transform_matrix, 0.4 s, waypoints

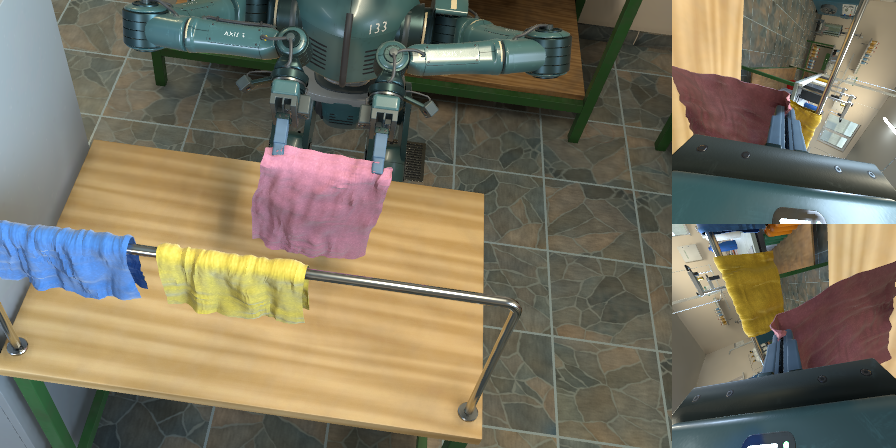R 533 -87 1175, 91 0 -42, -42 0 -91, 2. L 531 92 1168, 90 0 -43, 43 -2 90, 2. Base. Camera 1475 49 2210, -61 -1 -79, -11 99 7
right matrix: 0.003 -0.425 0.905 0.533 -1.000 -0.001 0.003 -0.087 -0.001 -0.905 -0.425 1.175; gripper: 0.002
left matrix: 0.009 0.430 0.903 0.531 1.000 -0.015 -0.003 0.092 0.013 0.903 -0.430 1.168; gripper: 0.002
base: 0.000 0.000 0.000

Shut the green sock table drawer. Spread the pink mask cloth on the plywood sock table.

right matrix: 0.001 -0.445 0.895 0.618 -1.000 0.000 0.002 -0.087 -0.001 -0.895 -0.445 1.159; gripper: 0.005
left matrix: 0.006 0.456 0.890 0.616 1.000 -0.007 -0.003 0.091 0.005 0.890 -0.456 1.152; gripper: 0.001
